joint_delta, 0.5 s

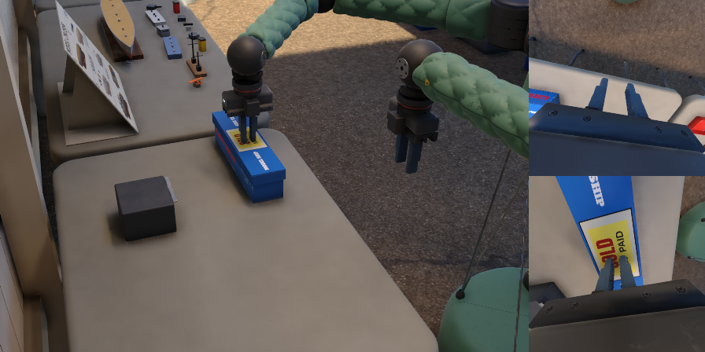R joints 86 68 -87 108 88 -90 -39, 725 -438 94, 0 0 -100, -98 20 0, 12. L joints 96 27 -88 120 96 -91 82, 580 -52 182, 0 0 -100, 20 98 0, 32. Torso joints 519. Camera 1358 709 836, -43 -72 -55, -86 51 0

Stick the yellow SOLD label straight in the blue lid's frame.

R499522508496503495474501
